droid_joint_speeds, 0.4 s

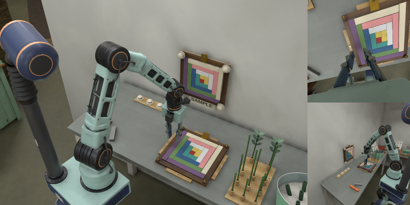R joints -13 22 -21 119 12 40 -26, 438 -40 102, 0 0 -100, 18 -98 0, 35. Torso joints 379. Base. Camera -367 -714 1205, 54 53 -65, 68 -73 -3

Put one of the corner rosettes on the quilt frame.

[-0.01, 0.00, 0.00, 0.00, 0.00, 0.00, 0.01, 0.75, 0.000, -0.005, 0.020, 0.000]
